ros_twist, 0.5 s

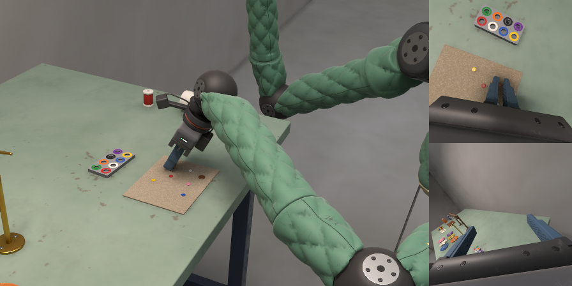R 540 -686 367, 98 -9 -18, -12 -98 -16, 110. L 706 -321 18, 33 -29 -90, -66 -75 0, 11. Camera 1101 671 683, -39 -78 -50, -90 42 5

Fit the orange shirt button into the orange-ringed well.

right_twist: {linear: {x: 0.000, y: 0.000, z: 0.000}, angular: {x: 0.00, y: 0.00, z: 0.00}}
right_gripper: {position: 0.110}
left_twist: {linear: {x: 0.012, y: -0.007, z: 0.022}, angular: {x: -0.01, y: -0.01, z: 0.02}}
left_gripper: {position: 0.004}
